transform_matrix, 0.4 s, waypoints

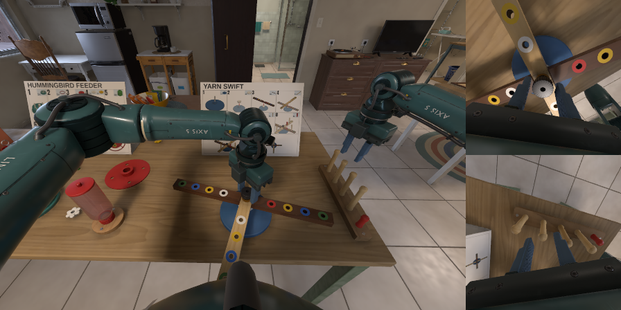R 549 -348 1009, 1 1 -100, -86 -51 -1, 36. L 422 -25 964, 0 0 -100, -77 -64 0, 44. Base. Camera 114 3 1353, 77 3 -64, 4 -100 0
right matrix: 0.508 -0.861 0.012 0.549 -0.861 -0.508 0.006 -0.348 0.001 -0.013 -1.000 1.009; gripper: 0.036
left matrix: 0.635 -0.772 0.001 0.422 -0.772 -0.635 0.003 -0.025 -0.002 -0.003 -1.000 0.964; gripper: 0.044
base: 0.000 0.000 0.000

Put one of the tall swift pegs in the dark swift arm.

right matrix: 0.508 -0.861 0.012 0.549 -0.862 -0.508 0.006 -0.348 0.001 -0.013 -1.000 1.010
left matrix: 0.977 -0.211 -0.001 0.423 -0.211 -0.977 0.003 -0.025 -0.001 -0.003 -1.000 0.964
